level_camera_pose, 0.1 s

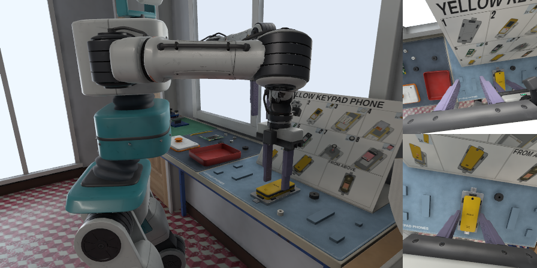R 205 365 737, -1 100 -1, 54 0 -84, 57. L 199 203 922, 0 100 0, 54 0 -84, 60. Base. Camera 1187, -1 28 96, 100 3 0
R551591434499600499554500416057 L550551481500600500554500416060 B500500500

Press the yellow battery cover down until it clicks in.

R551590434500600499554500416057 L550551480500600500554500416060
